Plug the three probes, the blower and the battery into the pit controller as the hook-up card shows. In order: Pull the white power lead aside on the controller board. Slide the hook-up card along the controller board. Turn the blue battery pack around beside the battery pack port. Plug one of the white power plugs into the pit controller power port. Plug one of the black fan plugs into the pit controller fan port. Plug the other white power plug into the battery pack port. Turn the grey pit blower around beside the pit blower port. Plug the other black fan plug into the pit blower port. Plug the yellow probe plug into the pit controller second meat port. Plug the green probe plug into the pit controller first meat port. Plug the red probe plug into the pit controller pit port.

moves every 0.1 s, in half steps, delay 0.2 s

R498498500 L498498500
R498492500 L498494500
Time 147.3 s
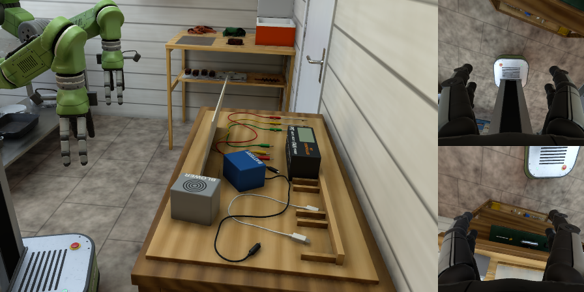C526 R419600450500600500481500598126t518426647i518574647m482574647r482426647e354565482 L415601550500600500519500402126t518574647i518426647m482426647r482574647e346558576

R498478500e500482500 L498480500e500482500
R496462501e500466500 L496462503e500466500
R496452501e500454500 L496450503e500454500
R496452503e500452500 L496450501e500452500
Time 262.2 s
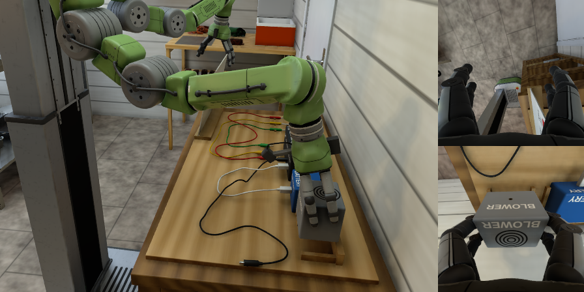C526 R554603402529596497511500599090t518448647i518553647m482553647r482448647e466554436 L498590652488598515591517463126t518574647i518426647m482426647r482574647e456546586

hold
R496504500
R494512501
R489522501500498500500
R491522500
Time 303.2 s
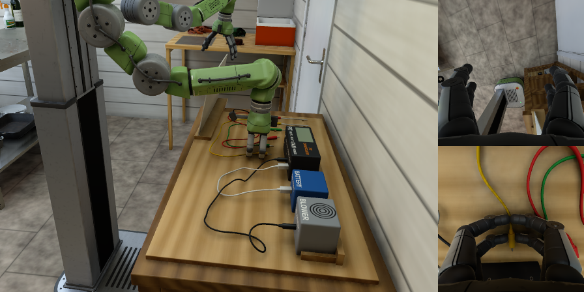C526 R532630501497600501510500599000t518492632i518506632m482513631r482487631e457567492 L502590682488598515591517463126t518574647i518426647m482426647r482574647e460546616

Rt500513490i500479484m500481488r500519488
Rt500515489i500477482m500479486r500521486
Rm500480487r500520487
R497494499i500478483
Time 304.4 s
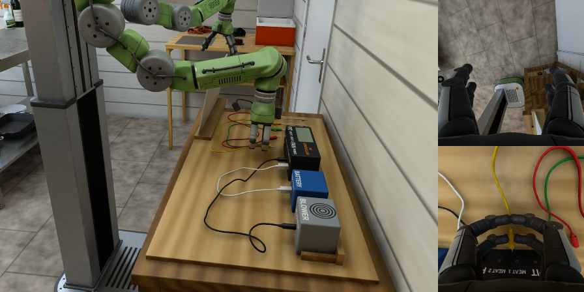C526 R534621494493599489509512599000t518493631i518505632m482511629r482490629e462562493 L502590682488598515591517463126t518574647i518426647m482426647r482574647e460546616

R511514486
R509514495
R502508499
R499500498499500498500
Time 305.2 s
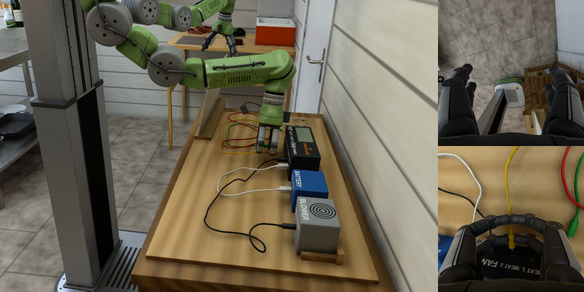C526 R537622489490597480508521597000t518493631i518505632m482511629r482490629e466561493 L502590682488598515591517463126t518574647i518426647m482426647r482574647e460546616

R508500498497504499500
R510498497497504499500
R512498496
R512500496
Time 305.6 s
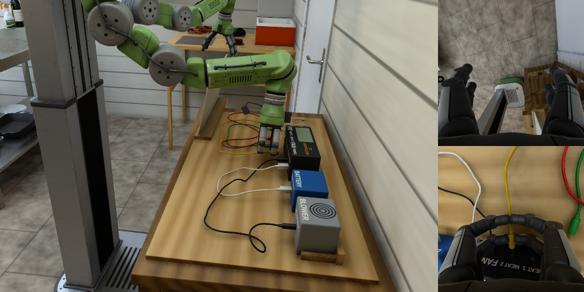C526 R539622489490597479510522597000t518493631i518505632m482511629r482490629e468560494 L502590682488598515591517463126t518574647i518426647m482426647r482574647e460546616

R513498498
R510498497
R508496498
hold
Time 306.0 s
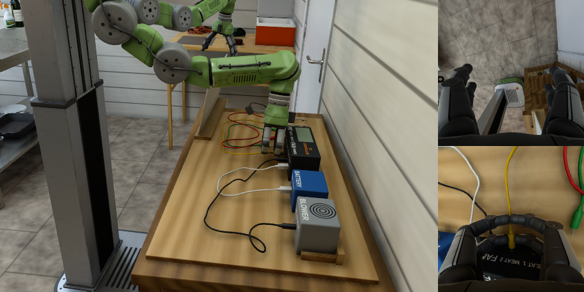C526 R541623488490597478510523597000t518493631i518505632m482511629r482490629e470558494 L502590682488598515591517463126t518574647i518426647m482426647r482574647e460546616

R502498499
hold
hold
R499498498
hold
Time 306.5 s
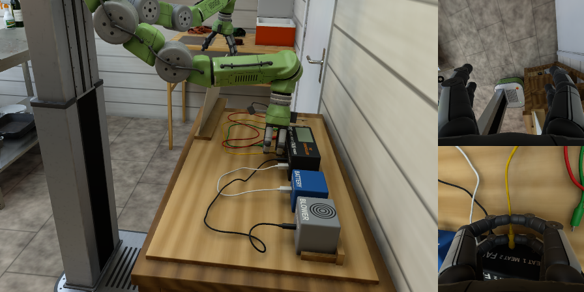C526 R542622488490597478510523597000t518493631i518505632m482511629r482490629e471558494 L502590682488598515591517463126t518574647i518426647m482426647r482574647e460546616

hold
R502498499
R505498497
R510498497
R512496496
R512496496
R510496497
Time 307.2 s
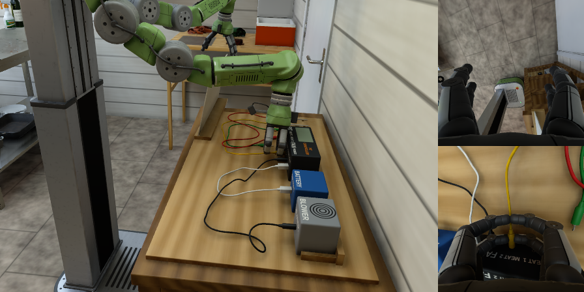C526 R543623488490597478510523597000t518493631i518505632m482511629r482490629e473557494 L502590682488598515591517463126t518574647i518426647m482426647r482574647e460546616

R508498498
hold
hold
hold
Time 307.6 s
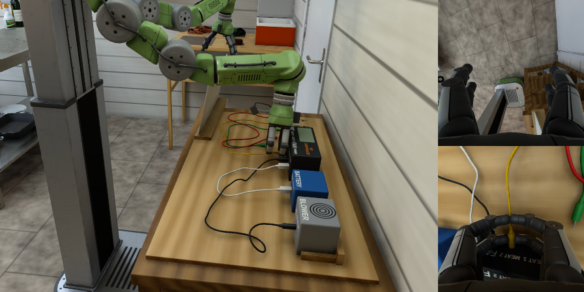C526 R544623488490597478510523597000t518493631i518505632m482511629r482490629e474556494 L502590682488598515591517463126t518574647i518426647m482426647r482574647e460546616

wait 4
R503496496
R504496496
R507496496
R509496495
hold
hold
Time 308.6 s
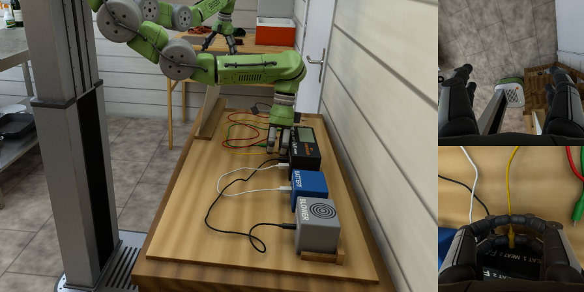C526 R545623488490597478510523597000t518493631i518505632m482511629r482490629e474556494 L502590682488598515591517463126t518574647i518426647m482426647r482574647e460546616

hold
hold
R507496496
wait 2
R504496496
R503498496
R500498496
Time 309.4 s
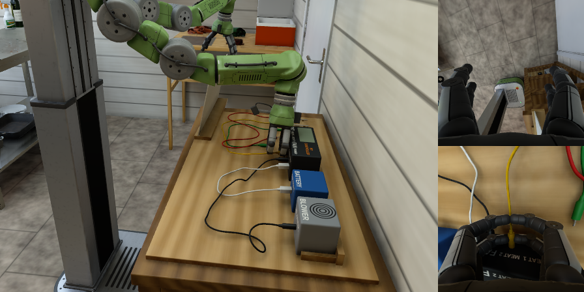C526 R545623488490597479510522597000t518493631i518505632m482511629r482490629e474556494 L502590682488598515591517463126t518574647i518426647m482426647r482574647e460546616

R496498497
R496498496
R494498496
hold
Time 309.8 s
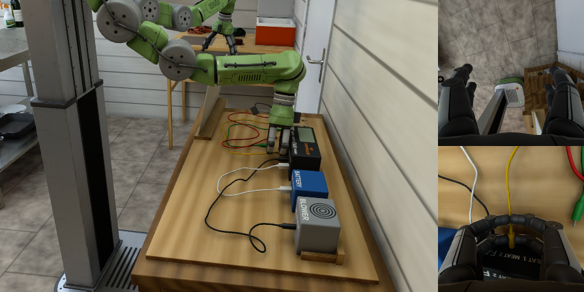C526 R545623488491597478510523597000t518493631i518505632m482511629r482490629e473557494 L502590682488598515591517463126t518574647i518426647m482426647r482574647e460546616

hold
hold
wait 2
Rt500512490i500480484m500483489r500517489
Rt500503495i500492492m500492495r500508495
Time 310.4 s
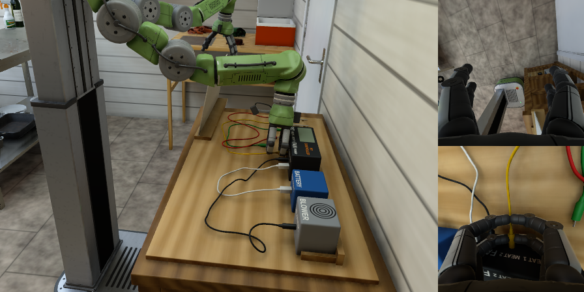C526 R544622488490597478510523597000t518493631i518505632m482511629r482490629e473557494 L502590682488598515591517463126t518574647i518426647m482426647r482574647e460546616

Rt500493499i500506498m500502500r500497500
Rt500490500i500512499m500506501r500493501
Rt500489501i500514500m500506501r500492501
Rt500494501i500509501m500506501
Ri500503501m500502501r500497501
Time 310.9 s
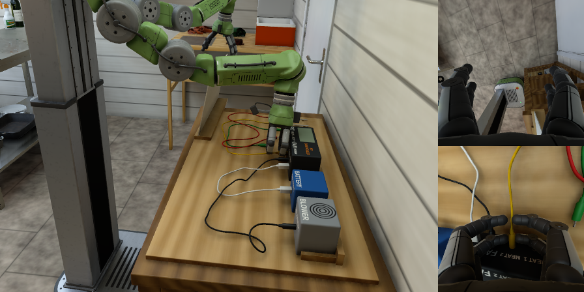C526 R544623488490597478510523597014t518484630i518514630m482516630r482485630e473557494 L502590682488598515591517463126t518574647i518426647m482426647r482574647e460546616

Rt500501500r500500501
Rm500499500r500501500
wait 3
R498494501
R499486503
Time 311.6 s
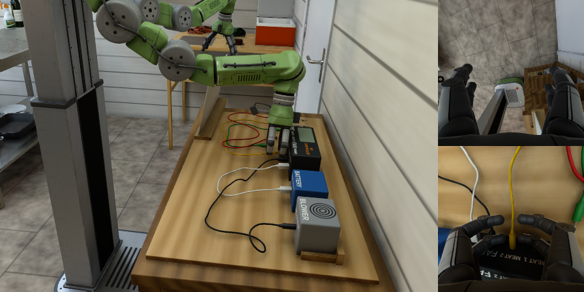C526 R544623488490597478510523597019t518483630i518517631m482518631r482483631e473557494 L502590682488598515591517463126t518574647i518426647m482426647r482574647e460546616

R499476507
R498468514502500499500
R494472528506500499500
R484486544510500497500
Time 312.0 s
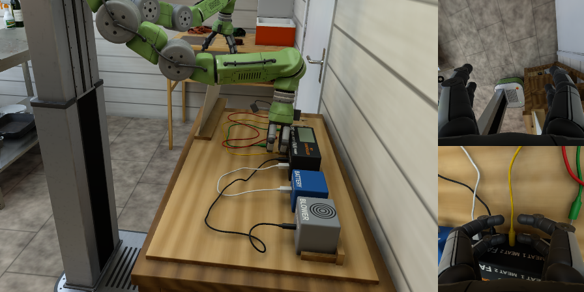C526 R544619489491597478510522597018t518483630i518517631m482518631r482483631e473556494 L502590682488598515591517463126t518574647i518426647m482426647r482574647e460546616

R474498560516500496500
R466502575520502495500
R465504578520502495500
R468504570518500495500
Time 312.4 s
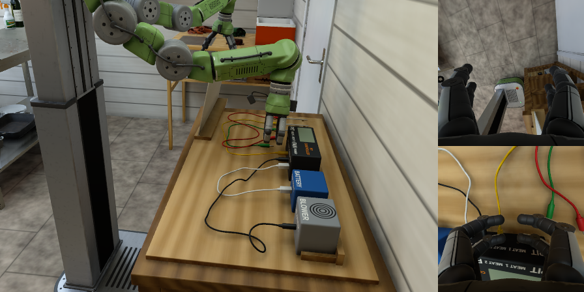C526 R541617500493599487511514598018t518483630i518517631m482518631r482483631e468559496 L502590682488598515591517463126t518574647i518426647m482426647r482574647e460546616

R476502555516500496500
R482502536513500498500
R489502519
hold
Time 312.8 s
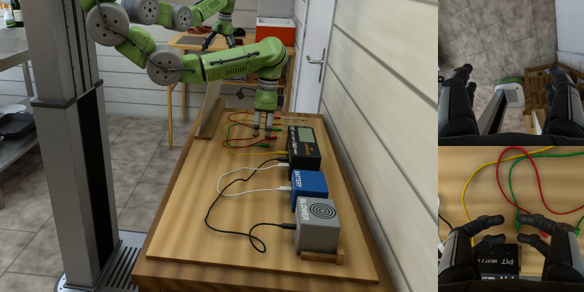C526 R536618514496600498512502599018t518483630i518517631m482518631r482483631e463562498 L502590682488598515591517463126t518574647i518426647m482426647r482574647e460546616

hold
hold
hold
hold
R507502496502500499500
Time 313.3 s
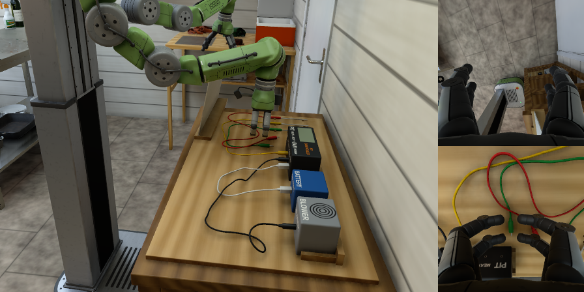C526 R535618516496600500512500599018t518483630i518517631m482518631r482483631e462562498 L502590682488598515591517463126t518574647i518426647m482426647r482574647e460546616

R515508495
R517520494
R514530493499498498500
R507540496
R501542497
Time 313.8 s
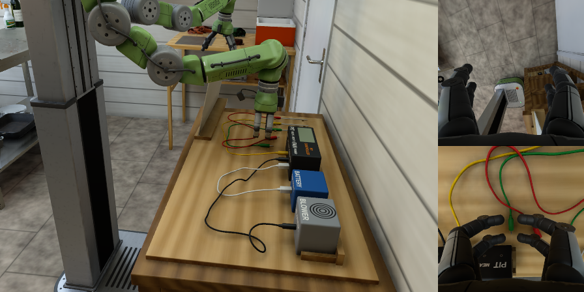C526 R538621515496600501511500599018t518483630i518517631m482518631r482483631e465562498 L502590682488598515591517463126t518574647i518426647m482426647r482574647e460546616

R488532499
R482516500
R479508502
R480504501
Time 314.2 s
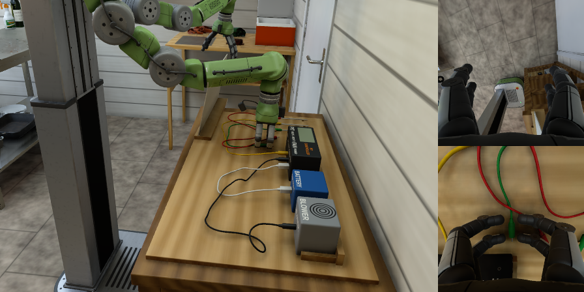C526 R538628515496600500511500599018t518483630i518517631m482518631r482483631e464563498 L502590682488598515591517463126t518574647i518426647m482426647r482574647e460546616

R486502498
R492504497
R495504498
hold
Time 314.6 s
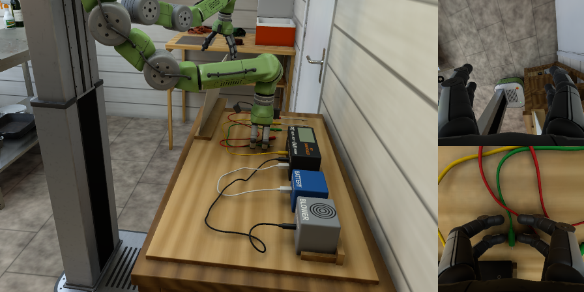C526 R535629515497600500511500599018t518483630i518517631m482518631r482483631e461565498 L502590682488598515591517463126t518574647i518426647m482426647r482574647e460546616

hold
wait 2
Rt500504500i500496501m500495500r500505500
hold
Rt500504500i500495500m500495499r500505500
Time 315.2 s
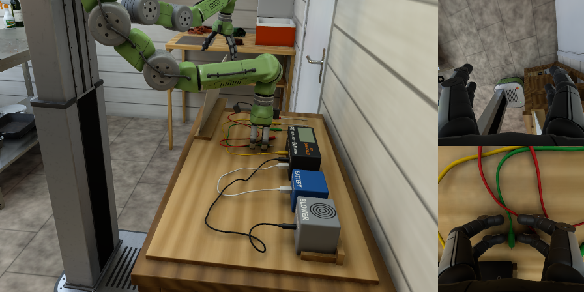C526 R535630515497600501511500599018t518483630i518517630m482517631r482483631e461565498 L502590682488598515591517463126t518574647i518426647m482426647r482574647e460546616

Rt500503500i500501500m500494500r500505500
Rt500503500i500501500m500495500r500505500
Rt500503500m500500499r500500499
Rt500503500m500501499r500499499
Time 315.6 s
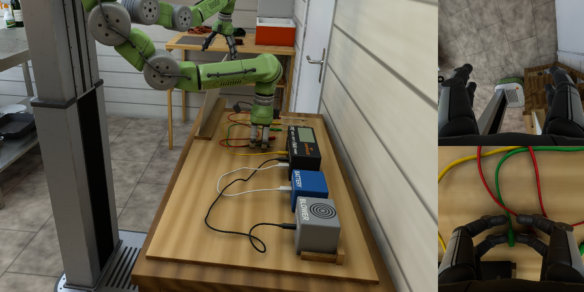C526 R535629516497600501511500599012t518488630i518516631m482512631r482488631e461565498 L502590682488598515591517463126t518574647i518426647m482426647r482574647e460546616

Rt500504500
Rt500504500
Rt500503500
Rt500503500
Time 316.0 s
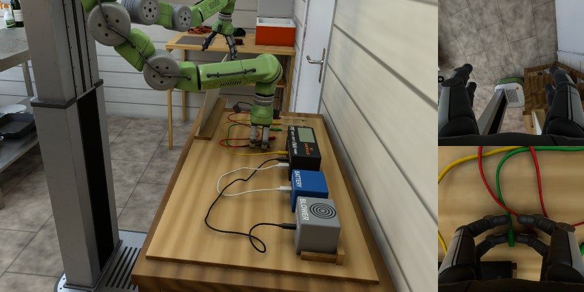C526 R535629515497600501511500599009t518492631i518517630m482513631r482487631e461565498 L502590682488598515591517463126t518574647i518426647m482426647r482574647e460546616

Rt500503500
Rt500504500
hold
Rt500504500
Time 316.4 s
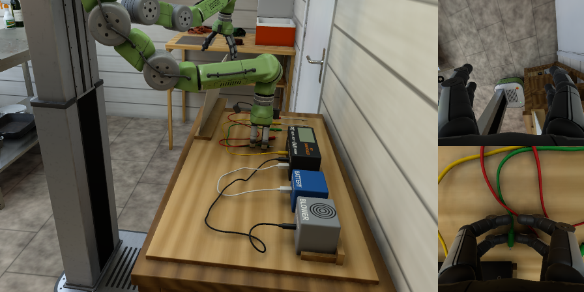C526 R535629515497600501511500599006t518495631i518517630m482513631r482487630e461565498 L502590682488598515591517463126t518574647i518426647m482426647r482574647e460546616

Rt500501499i500497499m500496499r500503499
Rt500505496i500489496m500489495r500510495
Rt500509492i500482491m500482490r500518490
Rt500512490i500479487m500480486r500521486
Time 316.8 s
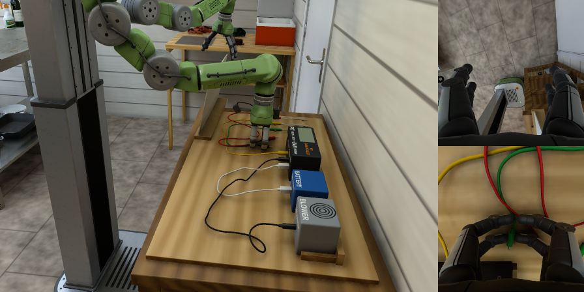C526 R535630515497600501511500599003t518498631i518517630m482512630r482488630e461565498 L502590682488598515591517463126t518574647i518426647m482426647r482574647e460546616

Ri500482489m500480487
Rr500520487
hold
R503496496
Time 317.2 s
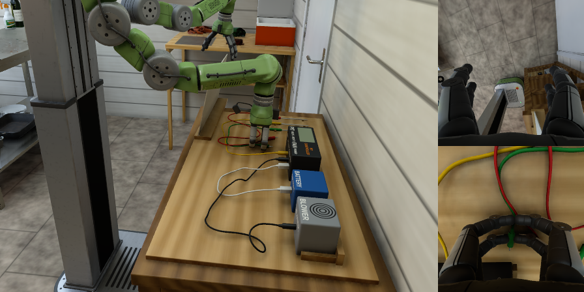C526 R535630515497600500511500599000t518499629i518513629m482511629r482490629e461565498 L502590682488598515591517463126t518574647i518426647m482426647r482574647e460546616

R508492494
R517486489i500482489
R521482485m500479487
R519476475494502501500
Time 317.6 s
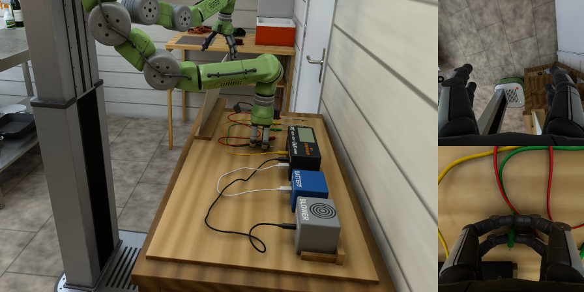C526 R536629515497600500511500599000t518499630i518512629m482511630r482490629e463564497 L502590682488598515591517463126t518574647i518426647m482426647r482574647e460546616

R504472464488502504500t500512491
R494468454483500506500
R490466445479500508500i500481488
R492470448481500507500r500521487
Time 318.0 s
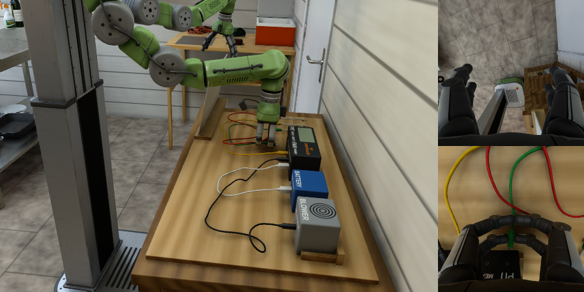C526 R539624509495600495511505599000t518500630i518512629m482510630r482490629e466561497 L502590682488598515591517463126t518574647i518426647m482426647r482574647e460546616

R496486462485500505500
R502502477490500503500
R507512487t500512490
R507512496
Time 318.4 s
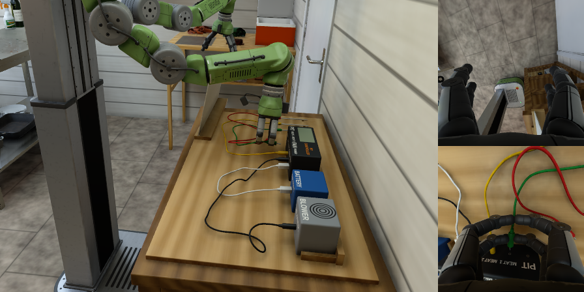C526 R538620500491598484511517598000t518500630i518512630m482511630r482490630e468559496 L502590682488598515591517463126t518574647i518426647m482426647r482574647e460546616

R502506499
R497502499
hold
hold
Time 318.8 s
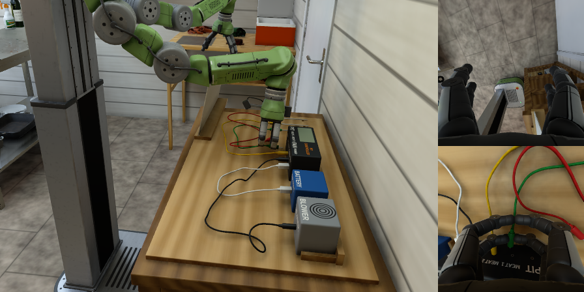C526 R539622499490598482511519598000t518500630i518512630m482511630r482490630e469559497 L502590682488598515591517463126t518574647i518426647m482426647r482574647e460546616

hold
hold
R501498497500494500500
R505498497499486498500
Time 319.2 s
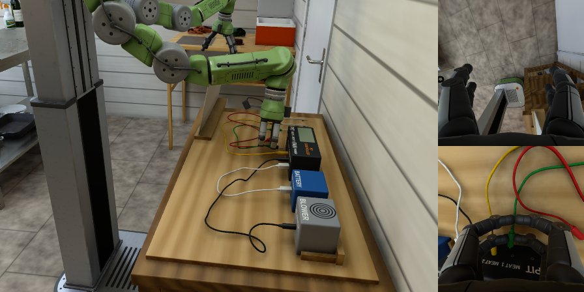C526 R539622499491598482511519598000t518500630i518512630m482511630r482490630e469559497 L502590682488598515591517463126t518574647i518426647m482426647r482574647e460546616

R507498496498482496500
R507500496498484496500
R508500498
R510498497
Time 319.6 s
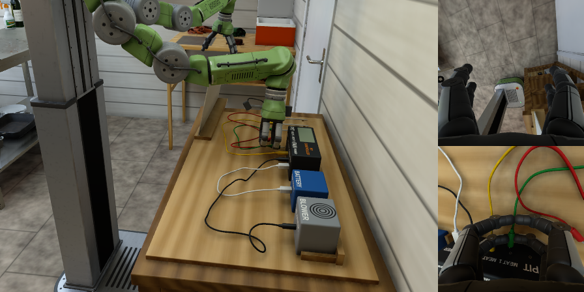C526 R541622498494598481501520598000t518500630i518512630m482511630r482490630e468559497 L502590682488598515591517463126t518574647i518426647m482426647r482574647e460546616

R512498496
R512498496
R507498496
R505498497
